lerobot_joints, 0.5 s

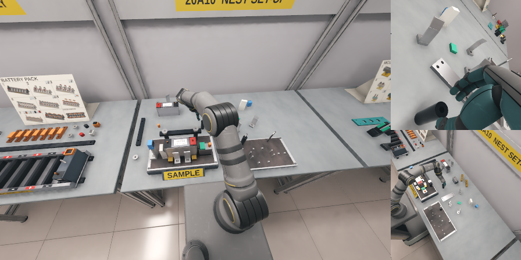R joints -13 46 8 73 -41 79 124, 547 51 93, 0 0 -100, 0 -100 0, 38, tips 12 14 104, 18 65 105, 4 65 105. Torso joints 575. Base. Head -6 53. Camera 14 152 689, 60 -6 -80, -10 -100 0
{"j1.pos": -13.3, "j2.pos": 46.4, "j3.pos": 7.6, "j4.pos": 73.0, "j5.pos": -41.0, "j6.pos": 78.8, "j7.pos": 124.1, "grip.pos": 47, "thumb_x.pos": 12.5, "thumb_y.pos": 14.5, "thumb_z.pos": 104.3, "index_x.pos": 18.0, "index_y.pos": 65.0, "index_z.pos": 105.2, "middle_x.pos": 3.9, "middle_y.pos": 64.7, "middle_z.pos": 104.9, "t1.pos": 575.2, "forward.pos": 0.0, "left.pos": 0.0, "turn_left.pos": 0.0, "pan.pos": -5.6, "tilt.pos": 52.7}

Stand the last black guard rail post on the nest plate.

{"j1.pos": -13.6, "j2.pos": 49.3, "j3.pos": 7.0, "j4.pos": 73.3, "j5.pos": -41.4, "j6.pos": 76.1, "j7.pos": 126.0, "grip.pos": 47, "thumb_x.pos": 12.6, "thumb_y.pos": 14.3, "thumb_z.pos": 104.3, "index_x.pos": 18.0, "index_y.pos": 65.0, "index_z.pos": 105.2, "middle_x.pos": 3.9, "middle_y.pos": 64.8, "middle_z.pos": 104.9, "t1.pos": 575.2, "forward.pos": 0.0, "left.pos": 0.2, "turn_left.pos": 0.0, "pan.pos": -5.6, "tilt.pos": 52.7}
